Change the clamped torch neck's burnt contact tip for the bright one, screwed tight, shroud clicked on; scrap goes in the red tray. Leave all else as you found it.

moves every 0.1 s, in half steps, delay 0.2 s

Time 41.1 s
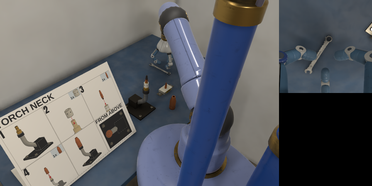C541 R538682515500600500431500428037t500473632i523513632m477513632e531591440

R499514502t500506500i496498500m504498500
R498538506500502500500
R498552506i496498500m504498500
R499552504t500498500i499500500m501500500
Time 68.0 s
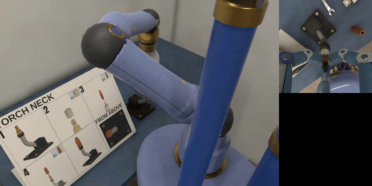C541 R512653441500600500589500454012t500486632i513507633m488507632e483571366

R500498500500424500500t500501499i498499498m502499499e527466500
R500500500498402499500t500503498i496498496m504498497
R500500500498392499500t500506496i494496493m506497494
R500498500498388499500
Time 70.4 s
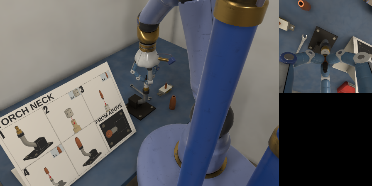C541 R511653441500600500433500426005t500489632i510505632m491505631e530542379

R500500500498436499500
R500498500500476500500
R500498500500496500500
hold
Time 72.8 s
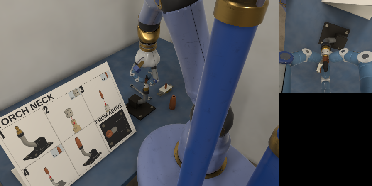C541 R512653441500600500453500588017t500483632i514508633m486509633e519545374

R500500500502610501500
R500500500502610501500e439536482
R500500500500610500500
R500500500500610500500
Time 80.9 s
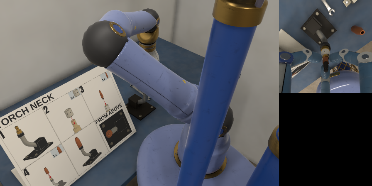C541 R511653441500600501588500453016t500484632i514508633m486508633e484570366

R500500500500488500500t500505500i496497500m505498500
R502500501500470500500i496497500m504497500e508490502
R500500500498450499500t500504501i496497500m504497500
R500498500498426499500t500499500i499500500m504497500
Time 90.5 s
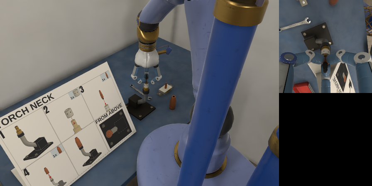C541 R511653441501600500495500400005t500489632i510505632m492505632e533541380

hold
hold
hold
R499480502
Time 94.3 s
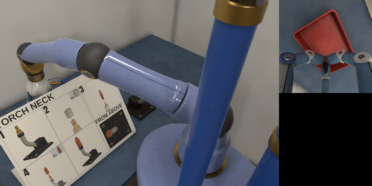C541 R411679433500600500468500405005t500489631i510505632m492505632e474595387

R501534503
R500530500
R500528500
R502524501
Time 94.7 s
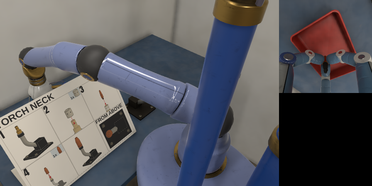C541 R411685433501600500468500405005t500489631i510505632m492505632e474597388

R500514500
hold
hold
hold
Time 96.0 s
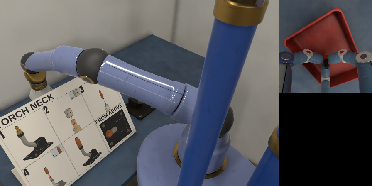C541 R411689433501600500468500405012t500485631i513507631m489507631e473600389

Rt500499501m497501501
R500486500
R500460500i501501500
R503436503
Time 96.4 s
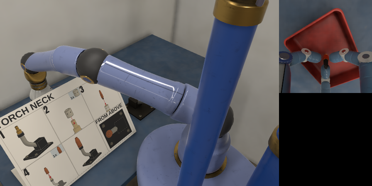C541 R411689433501600500468500405018t500482632i515508632m485508632e473600389

R510422508
R529434522500502500500e518456497
R555456543500504500500e522452503
R581476562498506499500
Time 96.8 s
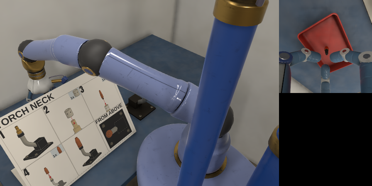C541 R413676434500600500467500405020t500482633i516509632m485509633e475593388

R597488571499506497500
R604496576501506498500
R604496574500506500500e535466528
R608496569500508500500
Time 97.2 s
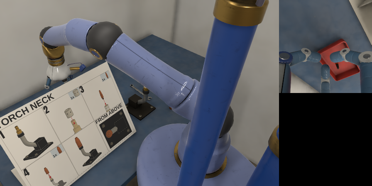C541 R431671448500600500463500407020t500482633i516509632m485509633e481583391

R612496564501508498500
R616496557501510498500
R621498550501510498500e539470523
R624498540501512498500e538472519
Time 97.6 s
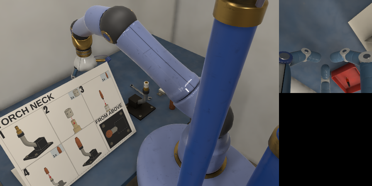C541 R454671462500600500458500409020t500482633i516509632m485509633e490575398

R626498532501512498500e540472519
R625498528501512498500e544472521
R625500522500512500500e544474521
R629500519498514499500
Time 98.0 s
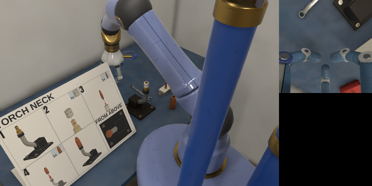C541 R481671470500600500451500413020t500482633i516509632m485509633e499568403

R629500519499514497500
R629500519501514498500
R629500519501514498500e544490525
R625504517500512500500e539498529
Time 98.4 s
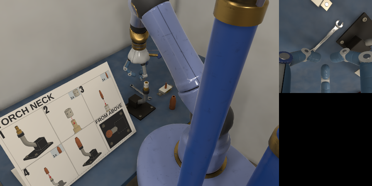C541 R508671474500600500442500418020t500482633i516509632m485509633e509563407

R615516516498512499500
R589528512499510497500
R553538507501506498500
R522534503
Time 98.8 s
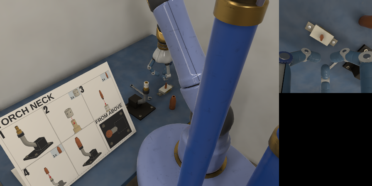C541 R535674478500600499434499425020t500482633i516509632m485509633e520563416

hold
R500502500
hold
hold
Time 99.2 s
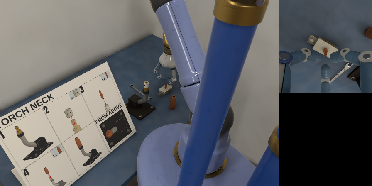C541 R538679479500600500434500425020t500482633i516509632m485509633e521565419

hold
R497516501500506500500
R495532503500510500500
R496540501
R498540499
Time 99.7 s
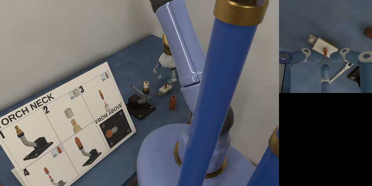C541 R538680479500600500432500426020t500482633i516509632m485509633e521565419

R500536500
R500528500e494518513
R500516500
hold
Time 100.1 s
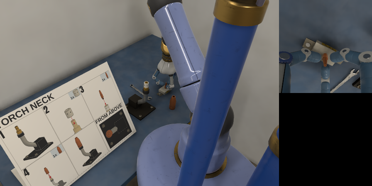C541 R537688479500600499430500428020t500482633i516509632m485509633e520570423

hold
Rt500503500i498499500m503499500
Rt500505500i496498500m505498500
Rt500505500
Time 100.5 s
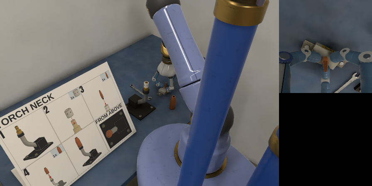C541 R537690479500600500430500428019t500482633i516509632m485508633e519571424

Rt500505500i496498500m504497500
Rt500504500i496498500m504497500
Rt500504500i496498500m504497500
Rt500500499i499500500m501500500
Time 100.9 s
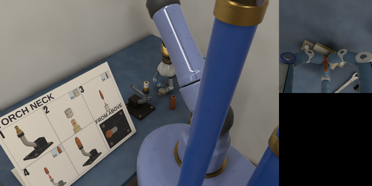C541 R537690479500600500430500428008t500489633i511506633m490506633e519571424

Rt500502498i497498498m503498497
Rt500504496i495497495m506496494
Rt500506496i493496494m508495493
R500498500t500504498i495497496m506497496
R500486500i496498498m505498498
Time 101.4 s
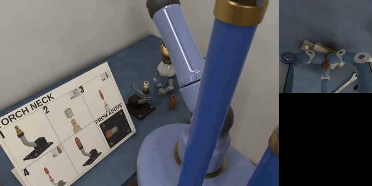C541 R537690479500600500430500428005t500489632i510506632m491505632e519571424

R499468497
R494452487500494500500t500503498m505497497
R483440474500486500500
R465430451500472500500
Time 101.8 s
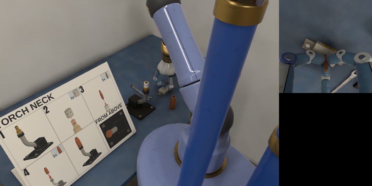C541 R537686479500600500431500428005t500490632i510506632m491506633e520567421

R453422430498460499500t500504497i495497496m506496495e517428415
R445416417498454499500i494496496
R444414414498452499500m507496495
R443416416498452499500
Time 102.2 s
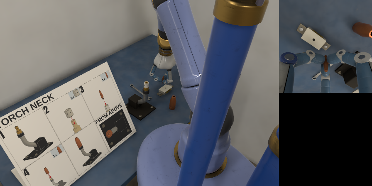C541 R530673469500600500445500416005t500490632i510506632m491505633e521557409

R443416416498454499500
R451426425498458499500
R459442438496464499500
R469476459496476499500
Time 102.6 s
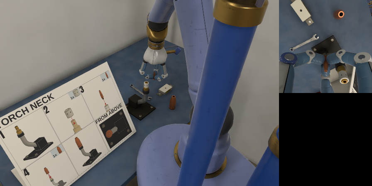C541 R518655451500600501477501403005t500490632i510505632m491505632e530544387

R483506475498486499500
R493512489t500504498i495497496m505496496
R497504497497498501500t500503498i496498497m504497497
hold
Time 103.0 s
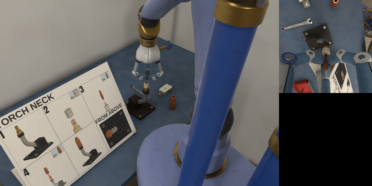C541 R512649441501600501496501400005t500490632i510505632m491505632e537541379

hold
hold
R500502500
R500504500
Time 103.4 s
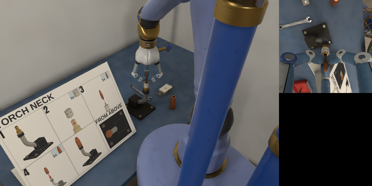C541 R512650441500600500497500400005t500489632i510506632m491505632e536541380

R500506500
R500506500
R500506500
R500506500
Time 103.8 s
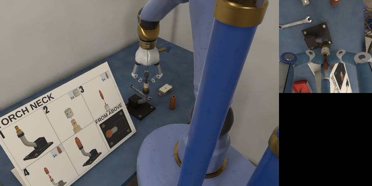C541 R512651441500600500497500400005t500489632i510506632m491505632e535541380

R502508501
R502508501
R500500500
hold
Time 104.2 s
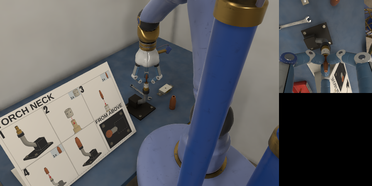C541 R512652441500600500497500400005t500490632i510506631m491505632e535541381

Rm505497497
Ri495497497
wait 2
Ri496498498
R502500501500504500500t500503499m504497497
R502500501500512500500
R500500500500530500500
R500500500500548500500t500503498i495497497m505496497
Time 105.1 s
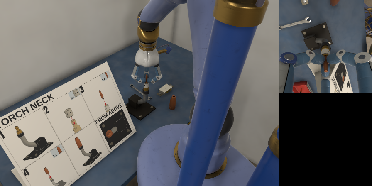C541 R512652441500600500493500400005t500489632i510506632m491505632e535541381

R500500500502576501500t500504497i495497496m506496496
R500500500503598499500i494496496
R500500500500608500500
R500500500500612500500
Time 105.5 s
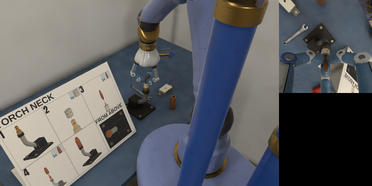C541 R512652441500600500452500412005t500490632i510506632m491505632e534541380

R502500501500610500500i494497496
R500500500500610500500
R500500500502612501500e485502493
R500498500502612501500
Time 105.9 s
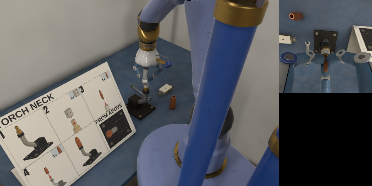C541 R512652441500600499401500484005t500489632i510505632m491505632e533541380

R500498500500610500500
R502500501500610500500
R500498500502610501500
R500498500502610501500
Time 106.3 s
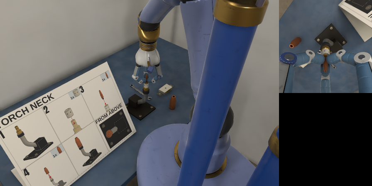C541 R512652441500600499416500554005t500489632i510505632m491505632e530542379

R500498500500610500500e478506489
R500498500500612500500
R500498500502610501500
R500498500502612501500
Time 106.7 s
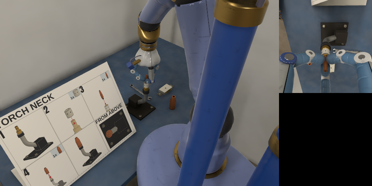C541 R512652441500600500481500598005t500489632i510505632m491505632e527542377

R500498500502610501500e461510485
R499498502500610500500
R499498502502612501500
R500498500503610499500
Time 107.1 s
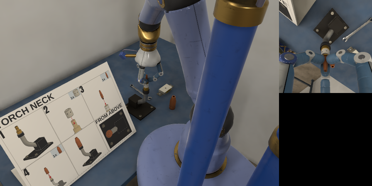C541 R512652441499600500560500580005t500489632i510505632m491505632e521544374

R500498500503612499500
R500498500500610500500
R502498501502610501500t500505497m506495495
R501500503502602501500e440542485
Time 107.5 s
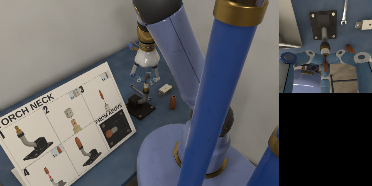C541 R512652441500600501599500511005t500489632i510505632m491505632e510548370

R500498500500564500500
R502498501500524500500
R502496501
R502494501
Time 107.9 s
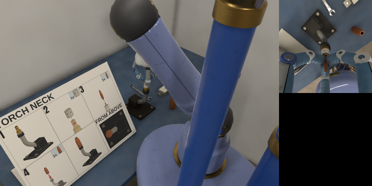C541 R511652441500600500588500453005t500489632i510505632m491505632e499556367

hold
hold
R500500500
hold
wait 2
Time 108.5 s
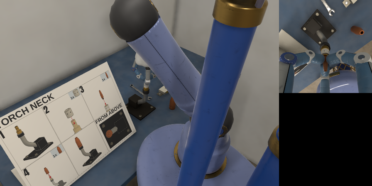C541 R511652441500600501588500453005t500489632i509505632m490504633e499556367

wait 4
R500496500500496500500t500504498i496498498m505497497
R502494501500488500500t500501499i499499499m502499499
R502496501500472500500t500499500i501500500m499500500
R500496500500452500500t500499499i501501499m499501499
R500498500498424499500t500498499i502501499m499501499
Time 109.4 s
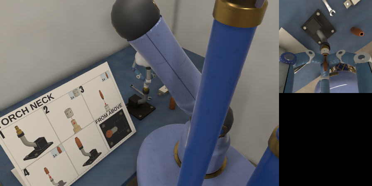C541 R512652441500600501593500462007t500488633i510506632m489505634e501554367

R500498500498402499500t500498499i502501499m498502499
R502500501498392499500t500496500i503502500m497502500
R502500501498388499500t500497500i503501500
R500500500498390499500i501501501m498502500
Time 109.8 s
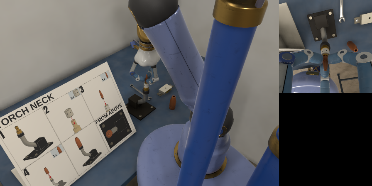C541 R512652441500600500598500518012t500486632i512507631m487506633e508550369

R500500500498390499500i501500501e545482517
R500500500497388501500m500501500
R498500499497390501500
R500500500500390500500
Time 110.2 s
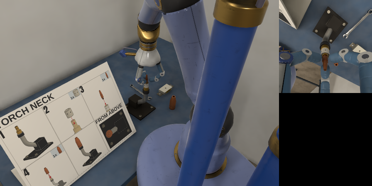C541 R512652441500600500554500584017t500483632i514508632m485508633e520544373

R500500500500388500500
R500500500498388499500e514498509
R500500500498390499500
R500502500498390499500
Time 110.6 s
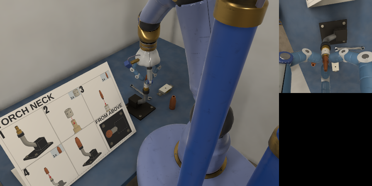C541 R512652441499600500475500597017t500483632i514508632m486508633e528542377

R502500501498390499500
R500500500498390499500
R498500499498390499500
R500500500498390499500
